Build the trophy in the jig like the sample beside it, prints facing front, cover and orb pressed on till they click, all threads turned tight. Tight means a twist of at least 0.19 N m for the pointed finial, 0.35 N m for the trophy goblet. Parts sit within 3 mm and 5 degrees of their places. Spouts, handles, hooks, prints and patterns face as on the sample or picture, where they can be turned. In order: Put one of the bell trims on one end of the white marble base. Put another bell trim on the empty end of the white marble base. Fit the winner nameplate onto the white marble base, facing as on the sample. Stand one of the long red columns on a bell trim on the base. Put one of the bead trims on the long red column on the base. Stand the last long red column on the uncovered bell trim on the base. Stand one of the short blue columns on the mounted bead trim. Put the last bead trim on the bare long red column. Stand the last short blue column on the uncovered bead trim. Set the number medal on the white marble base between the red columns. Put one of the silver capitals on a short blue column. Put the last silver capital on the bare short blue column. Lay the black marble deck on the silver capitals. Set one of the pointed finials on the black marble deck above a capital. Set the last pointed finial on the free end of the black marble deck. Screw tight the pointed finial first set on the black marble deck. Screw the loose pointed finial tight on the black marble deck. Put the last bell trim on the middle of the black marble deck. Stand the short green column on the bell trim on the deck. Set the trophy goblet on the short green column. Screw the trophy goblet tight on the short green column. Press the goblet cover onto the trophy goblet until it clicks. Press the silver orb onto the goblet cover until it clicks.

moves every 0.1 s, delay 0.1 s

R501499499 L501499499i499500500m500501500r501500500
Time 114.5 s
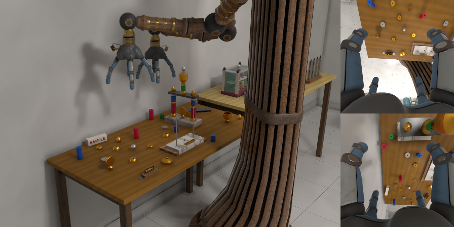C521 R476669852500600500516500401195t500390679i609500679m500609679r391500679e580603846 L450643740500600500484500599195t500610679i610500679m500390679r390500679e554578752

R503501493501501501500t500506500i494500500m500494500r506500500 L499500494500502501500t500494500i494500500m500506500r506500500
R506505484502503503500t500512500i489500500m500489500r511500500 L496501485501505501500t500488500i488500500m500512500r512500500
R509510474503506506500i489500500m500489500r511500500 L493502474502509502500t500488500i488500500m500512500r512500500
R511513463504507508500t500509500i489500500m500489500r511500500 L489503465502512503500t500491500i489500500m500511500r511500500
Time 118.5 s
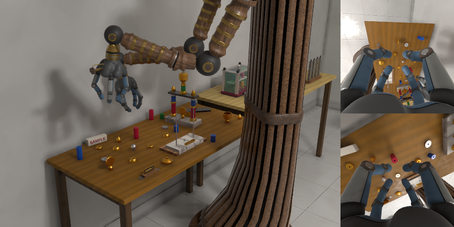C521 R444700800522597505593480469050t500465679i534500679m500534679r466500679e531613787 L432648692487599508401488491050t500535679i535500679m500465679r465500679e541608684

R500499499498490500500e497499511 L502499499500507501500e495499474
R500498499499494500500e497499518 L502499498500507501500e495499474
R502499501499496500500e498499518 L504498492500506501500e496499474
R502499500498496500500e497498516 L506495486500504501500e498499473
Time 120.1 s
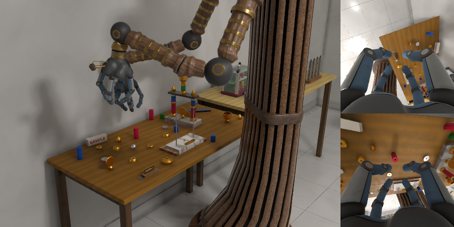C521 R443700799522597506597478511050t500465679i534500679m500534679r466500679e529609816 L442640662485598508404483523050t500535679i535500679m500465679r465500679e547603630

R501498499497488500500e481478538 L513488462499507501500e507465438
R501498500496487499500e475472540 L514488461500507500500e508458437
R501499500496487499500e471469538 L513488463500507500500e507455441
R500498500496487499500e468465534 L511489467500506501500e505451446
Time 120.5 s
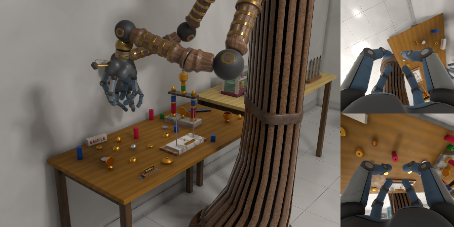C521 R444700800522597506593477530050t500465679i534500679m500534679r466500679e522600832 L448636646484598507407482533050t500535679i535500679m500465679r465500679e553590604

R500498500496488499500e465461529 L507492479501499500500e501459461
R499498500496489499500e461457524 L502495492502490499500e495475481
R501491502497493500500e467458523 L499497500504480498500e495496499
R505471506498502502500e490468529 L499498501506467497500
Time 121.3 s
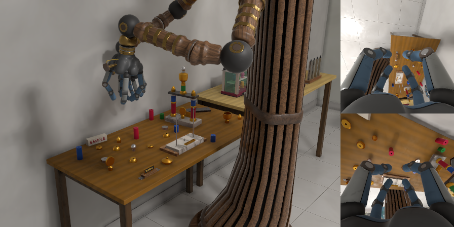C521 R448685803518598505591482537050t500465679i534500679m500534679r466500679e511573860 L453630638486599507403487482050t500535679i535500679m500465679r465500679e558580591

R509451507501513503500 L531471485498485493500e499461469
R509451507501513503500 L530470484497485492500e498449463
R509451507500513503500 L528472486498487493500e498448467
R509450508500513504500 L523478489499489494500e499456475
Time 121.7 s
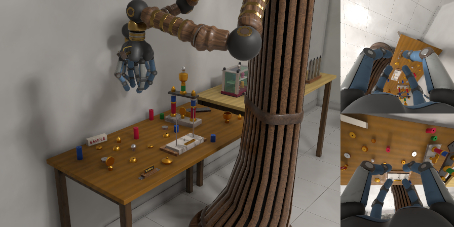C521 R454661808512599503598487515050t500465679i534500679m500534679r466500679e520568871 L469616631495600501410496456050t500535679i535500679m500465679r465500679e561566580

R510450509501513504500 L517485493499493496500e499469484
R511450509501513503500 L508491498e496484493
R510450508500513503500 L503497500500500499500
R509451508500513503500
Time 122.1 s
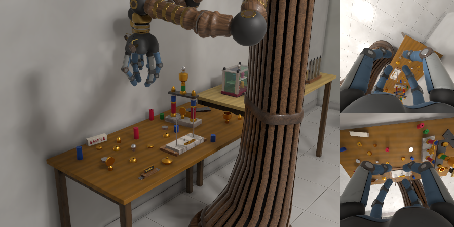C521 R459640812507600502600493495050t500465679i534500679m500534679r466500679e530562880 L475611628499600500414499449050t500535679i535500679m500465679r465500679e562553572

R509451509500513503500
R510450508500513504500
R509454508500512504500e507475514
R508463506500510502500e501470515
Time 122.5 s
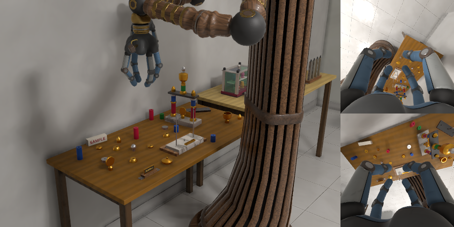C521 R463620816502600501597499476050t500465679i534500679m500534679r466500679e538557886 L474611628500600500414500449050t500535679i535500679m500465679r465500679e562553572

R505474504499507501500e498480508
R501487501
hold
hold
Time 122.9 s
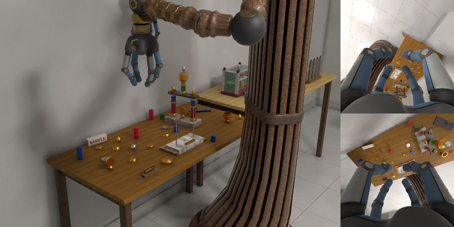C521 R464611818500600500595500468050t500465679i534500679m500534679r466500679e539549890 L475611628500600500414500449050t500535679i535500679m500465679r465500679e562553572

hold
hold
hold
R503498500 L503499500
L503499500
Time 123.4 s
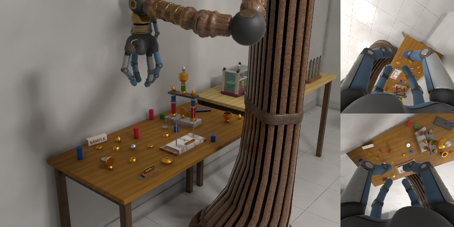C521 R464611818500600500595500468050t500465679i534500679m500534679r466500679e539549890 L474611628500600500414500449050t500535679i535500679m500465679r465500679e562553572

hold
hold
hold
B500501497
B499503488
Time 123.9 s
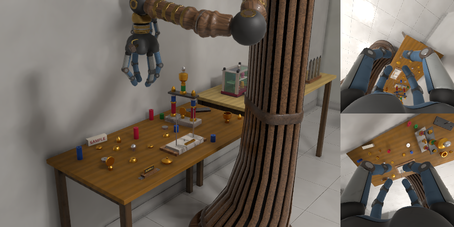C521 R465611818500600500595500468050t500465679i534500679m500534679r466500679e539549890 L475611628500600500414500449050t500535679i535500679m500465679r465500679e562553572

B497505477
B496507467
B495510458
B495512449
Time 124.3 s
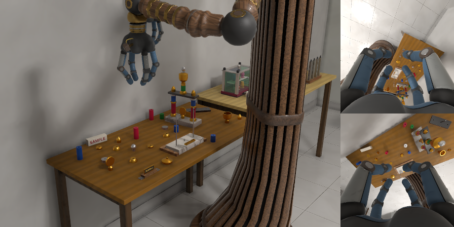C521 R471611824500600500592499462050t500465679i534500679m500534679r466500679e551549892 L470611634500600500411500454050t500535679i535500679m500465679r465500679e553553572

B494514441
B494515435
B493517429
L501499499 B493518425
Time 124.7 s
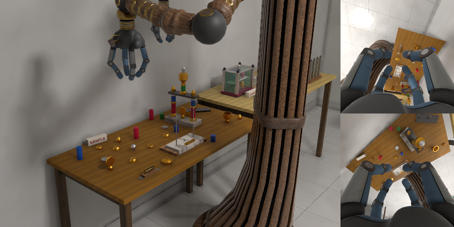C521 R493611839500600500584500446050t500465679i534500679m500534679r466500679e583549892 L458611653500600500404500471050t500535679i535500679m500465679r465500679e529553577

B492518423
B492518422
B492518422
R501499499 B493518424
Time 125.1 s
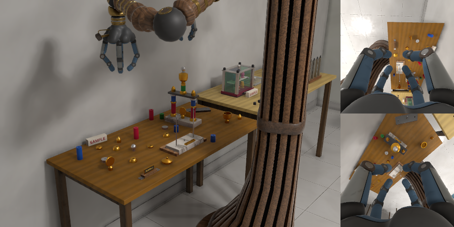C521 R524611853500600500569500428050t500465679i534500679m500534679r466500679e624549883 L447610680500600500400500494050t500535679i535500679m500465679r465500679e498553590

B493517428
R500499499501500500500 B493516433
B494514439
B495512446
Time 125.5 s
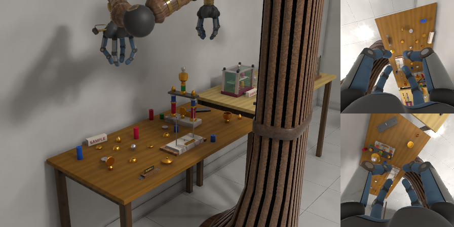C521 R556611859500600500552500414050t500465679i534500679m500534679r466500679e661549867 L442610708500600500401500516050t500535679i535500679m500465679r465500679e473552608

B496510455
B496508464
B497506474
B498504485
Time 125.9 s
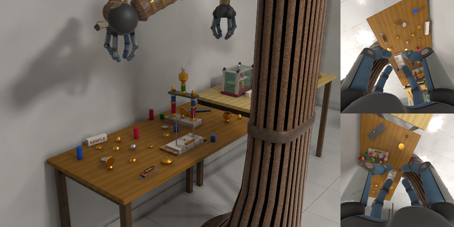C521 R577611860500600500539500408050t500465679i534500679m500534679r466500679e682549852 L443610726500600500405500530050t500535679i535500679m500465679r465500679e459552623

hold
hold
hold
R501500499
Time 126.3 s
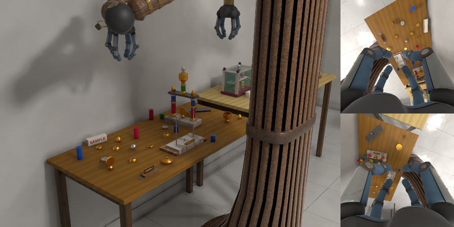C521 R581611859500600500537500407050t500465679i534500679m500534679r466500679e685549849 L443610729500600500405500532050t500535679i535500679m500465679r465500679e456552626

hold
hold
hold
hold
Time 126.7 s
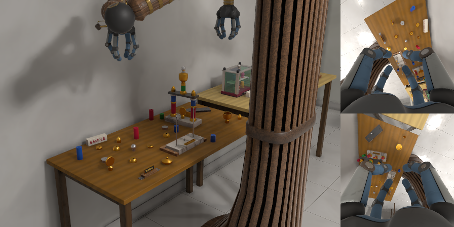C521 R581611859500600500537500407050t500465679i534500679m500534679r466500679e685549849 L443610729500600500405500532050t500535679i535500679m500465679r465500679e457553626

hold
hold
R501502499 L501502499
R501505499e498506501 L501505499e499506502
R501509499e498511502 L501509499e499510502
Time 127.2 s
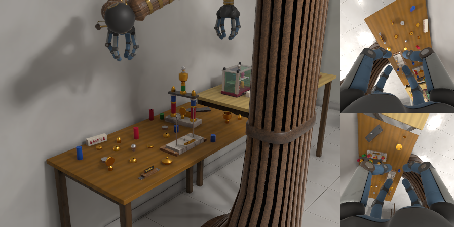C521 R581612859500600500537500407050t500465679i534500679m500534679r466500679e685549849 L443611729500600500405500532050t500535679i535500679m500465679r465500679e457553626

R501512499e498514502 L501512499e498513502
R500515499e498516502 L500515499e499516502
R500518499e497519502 L501518499e499519502
R501521499e498521501 L501521499e500521502
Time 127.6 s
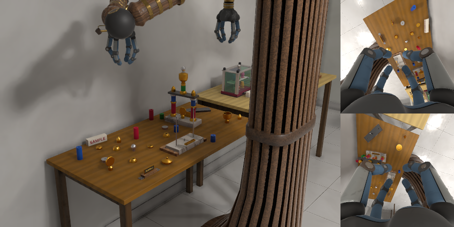C521 R581617859500600500537500407050t500465679i534500679m500534679r466500679e685555849 L443617729500600500405500532050t500535679i535500679m500465679r465500679e457558626

R501524499e498522500 L501524499e500522502
R501523498e498522500 L501523498e500521502
R501519498e498520501 L501520498e499520502
R501519499e498520502 L501519499e499520502
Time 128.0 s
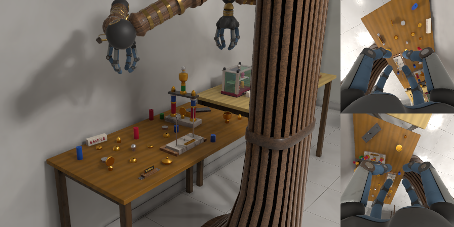C521 R581628859500600500537500407050t500465679i534500679m500534679r466500679e685564848 L443627729500600500405500532050t500535679i535500679m500465679r465500679e457568626

R501520499e498521502 L501519499e499521502
R500521499e498522501 L500521499e499522502
R500519499e498521502 L500520499e499521502
R501520499e498521502 L501520499e499521502
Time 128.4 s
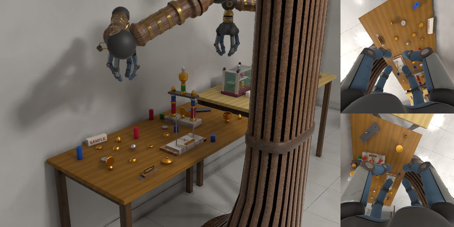C521 R581637859500600500537500407050t500465679i534500679m500534679r466500679e685573848 L443636729500600500405500532050t500535679i535500679m500465679r465500679e457577626

R501521499e498522501 L501520499e499521502
R501521499e498522501 L501521499e499521502
R501520499e498521502 L501520499e499521502
R501520499e498521502 L501521499e499521502
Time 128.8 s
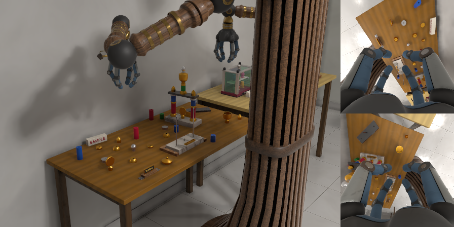C521 R581646859500600500537500407050t500465679i534500679m500534679r466500679e685583848 L443645729500600500405500532050t500535679i535500679m500465679r465500679e457587626

R500521499e498522501 L500522499e499522502
R500520499e498522501 L500521499e499521502
R501519499e498520501 L501519499e499520502
R501518499e498519501 L501518499e499520502
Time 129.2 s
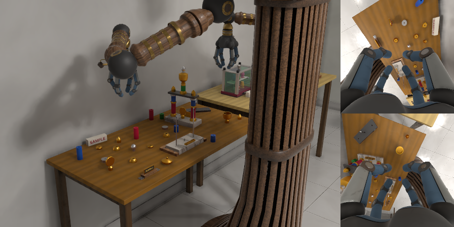C521 R581656859500600500537500407050t500465679i534500679m500534679r466500679e685592848 L443655729500600500405500532050t500535679i535500679m500465679r465500679e457596626

R501519499e498520502 L501518499e499520502
R501520499e498521502 L501520499e499521502
R500521499e498522501 L501521499e499522502
R500522499e498522501 L500522499e500521502
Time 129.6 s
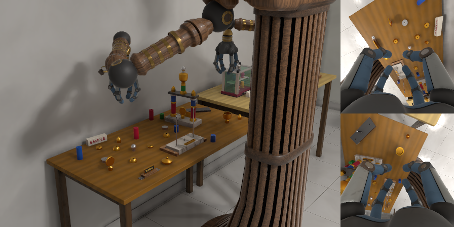C521 R581664859500600500537500407050t500465679i534500679m500534679r466500679e685601848 L443664729500600500405500532050t500535679i535500679m500465679r465500679e457605626

R501520499e498520501 L500520499e499520502
R501519499e498520501 L501519499e499520502
R501518499e498520501 L501518499e499520502
R501519499e498520501 L501519499e499520502
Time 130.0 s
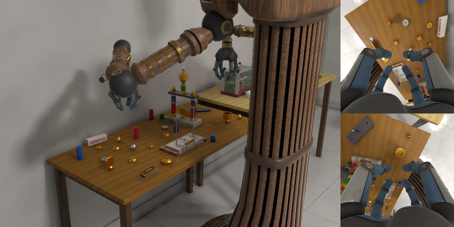C521 R581673859500600500537500407050t500465679i534500679m500534679r466500679e685610848 L443672729500600500405500532050t500535679i535500679m500465679r465500679e457614626

R500519499e498520502 L501519499e499520502
R500520499e498521502 L500520499e499520502
R500520499e498521501 L500521499e499521502
R501520499e498521501 L501520499e499521502
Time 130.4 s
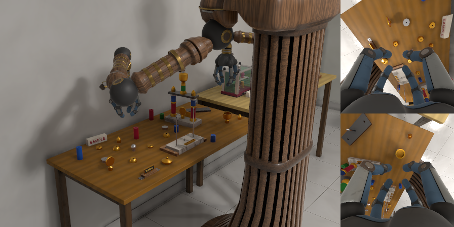C521 R581683859500600500537500407050t500465679i534500679m500534679r466500679e685619848 L443682729500600500405500532050t500535679i535500679m500465679r465500679e457623626

R501520499e498521501 L501520499e499521502
R501519499e498521501 L501519499e499520502
R501519499e498520501 L500520499e499520502
R500519499e498520501 L500519499e499520502
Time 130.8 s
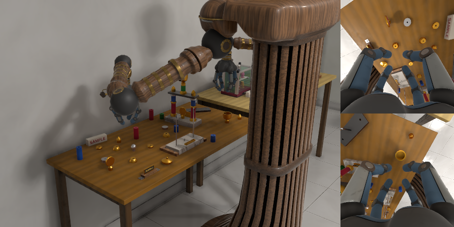C521 R581692859500600500537500407050t500465679i534500679m500534679r466500679e685628848 L443691729500600500405500532050t500535679i535500679m500465679r465500679e457632626

R500517499e498519502 L501517499e499519502
R501513499e498517503 L501513499e498517502
R501509499e498513502 L500509499e498513502
R500506500e498508502 L500506499e499508502
